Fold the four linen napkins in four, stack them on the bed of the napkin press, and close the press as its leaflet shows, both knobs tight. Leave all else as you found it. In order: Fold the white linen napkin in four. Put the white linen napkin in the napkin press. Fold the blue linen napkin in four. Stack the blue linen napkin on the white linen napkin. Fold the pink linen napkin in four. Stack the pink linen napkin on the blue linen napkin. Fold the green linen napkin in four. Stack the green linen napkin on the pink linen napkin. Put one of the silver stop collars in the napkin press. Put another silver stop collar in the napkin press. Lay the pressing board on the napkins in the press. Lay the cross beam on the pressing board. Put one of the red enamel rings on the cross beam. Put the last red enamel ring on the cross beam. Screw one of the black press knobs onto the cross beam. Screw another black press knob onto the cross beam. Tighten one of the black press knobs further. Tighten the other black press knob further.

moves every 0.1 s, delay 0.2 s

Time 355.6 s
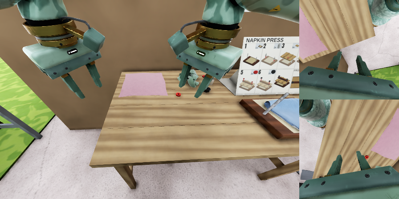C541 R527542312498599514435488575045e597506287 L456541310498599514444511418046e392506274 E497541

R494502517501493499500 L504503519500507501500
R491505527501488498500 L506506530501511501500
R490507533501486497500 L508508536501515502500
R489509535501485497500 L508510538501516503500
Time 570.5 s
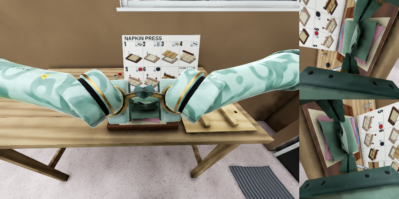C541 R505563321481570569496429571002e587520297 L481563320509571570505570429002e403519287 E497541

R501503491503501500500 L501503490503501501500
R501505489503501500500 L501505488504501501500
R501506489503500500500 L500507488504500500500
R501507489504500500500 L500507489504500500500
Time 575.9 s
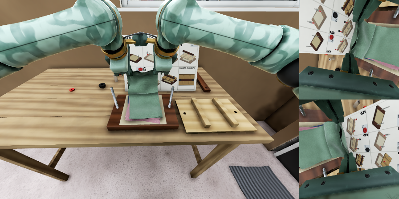C541 R503548352483581556496442582002e580520300 L478549351511581557504557418002e407520289 E497541

R500502502501500500500
hold
L500499499
hold
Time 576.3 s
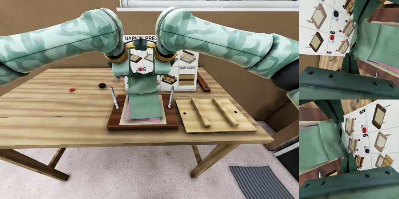C541 R502550354483580557496441581002e579522300 L477551353511580559504558419002e407522290 E497541

R501499497501500500500 L500500497501500500500
R501499493503500500500 L501500492503500500500
R501500488506500500500 L502500487506500501500
R502501483508499500500 L502500483508499501500
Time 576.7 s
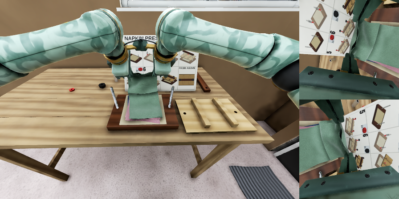C541 R503550352483579559496439579002e581521300 L478551351511579560504560420002e406522289 E497541

R502502480509499501500 L502501480509499501500
R502503481509500501500 L502502480509499501500
R501506481508500500500 L501505481508500500500
R502508482506500500500 L501507482507500500500
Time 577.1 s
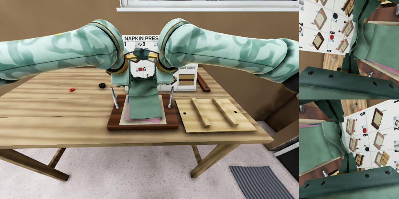C541 R503551345481570569496429570002e585522299 L479551343509570571504571429002e403521288 E497541

R502509482506500500500 L501510482506500501500
R502510482506500500500 L502510482506500501500
R501511482505500500500 L502511483506500501500
R501511483504500500500 L501511483504500500500
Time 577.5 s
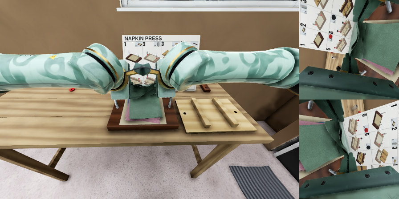C541 R504555337481562576496422563002e587523298 L479556336509562578504578437002e402522287 E497541

R501511483503500500500 L501511483503500500500
R501512483502500500500 L501511484
R501512484501500500500 L501512484501500501500
R502512484501500499500 L502512484501500500500
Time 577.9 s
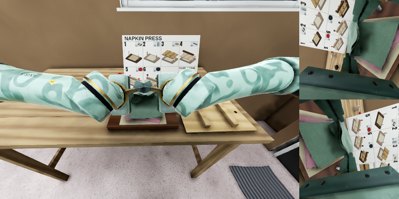C541 R505561330481558579497419559002e587525299 L480561328509558581504581441002e402524288 E497541

R502512484 L502512484501500500500
R501512484 L502512484
R501510486499500500500 L501511486499500500500
R502508489 L501508489
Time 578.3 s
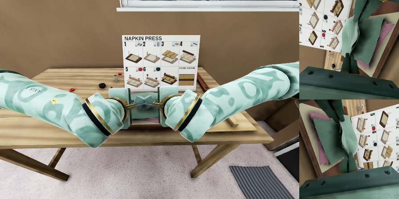C541 R505566323481557580496418558002e585526299 L481566321509557582503582442002e405525290 E497541

R501505493 L501504493
R500502497499501500500 L501501497
L500500499
R500499500500500500500
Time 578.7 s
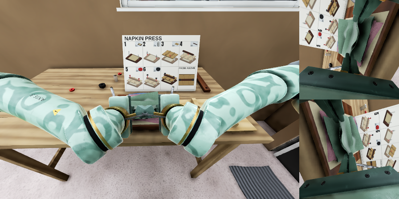C541 R506569319481558579497419559002e584526300 L481569318509558581503581441002e406525290 E497541

hold
hold
R500500499 L500499498
R500501498 L500500496
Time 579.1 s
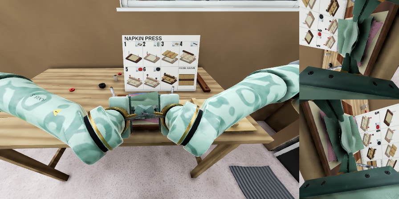C541 R506569320481559579497419559002e584526300 L481569318509558581503581441002e406525290 E497541

R500501496 L500500494
R499501496 L500500492
R499501496 L500501491
R500502496 L500501492
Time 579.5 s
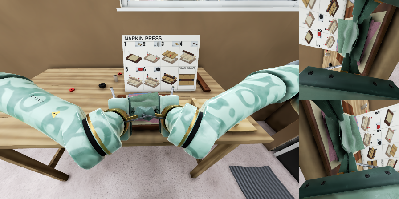C541 R506569319481558579497419559002e583526300 L481569316509558581504581441002e407524290 E497541

R500501497 L500500494
R500501498 L500500495
R500500498
hold
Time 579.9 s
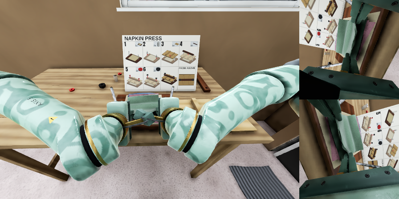C541 R506570317481558579497419559002e583526300 L481570313509558581504581441002e408523291 E497541

hold
hold
R500499500499500500504 L500498500499499500510
R500498501498501499508 L500498500498499501508
R500497501498501499500 L500497500497499501500
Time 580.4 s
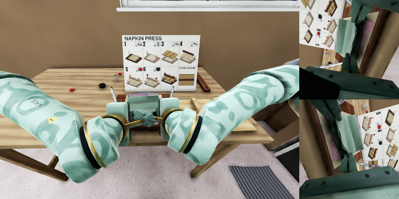C541 R506570317481559579497419559003e583526300 L481570313509558581504581441002e408523291 E497541

R500496501497501499506 L499497500496499501507
R502497500496501499500 L499497500496499501500
R503498500496501499504 L498497500496498501503
R506498501495502498500 L495498500494498501500
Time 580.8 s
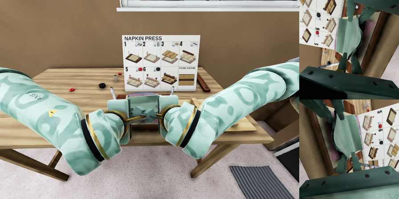C541 R506569318483562576496422563016e583524300 L481569313507563578503578437017e408521290 E497541

R509498501493502497503 L491498500493498501503
R513498500493502497500 L487498500493498501500
R516498500493502498504 L485498499492498502504
R515495499491502499500 L486495498491498501500
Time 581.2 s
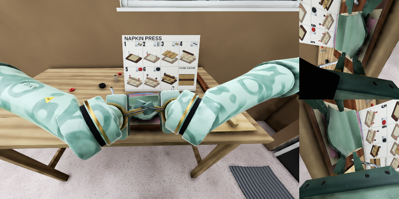C541 R509569318488569571495428569023e586522298 L478568314504570572504572430023e404519288 E497541

R512490498489501499504 L488490498489499500504
R508482495487500499500 L490483498487500499500
R507477492486499499504 L492477497487501499504
R507476492488498499500 L491476496488502500500
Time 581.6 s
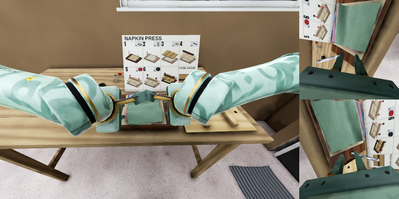C541 R515566318491580560495440580031e593519294 L472565313502580560505560420031e397517283 E497541

R507478493489497498500 L490479495489503501500
R507480494491495497500 L489481495491504502500
R507482495493494496504 L488482495492506503505
R508483495494493496500 L487482495493506504500
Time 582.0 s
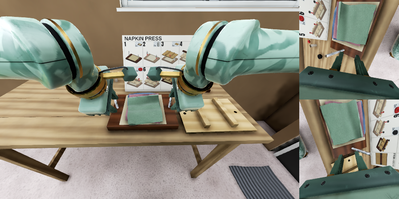C541 R518555315491590543490456589035e596512290 L467555312503590544502544410035e393512278 E497541

R508483495493493496503 L485483495493506505500
R507483495493493495500 L484484494493506505500
R507484495494493495500 L483485494493506504505
R507485495494493495500 L481485494493507504500
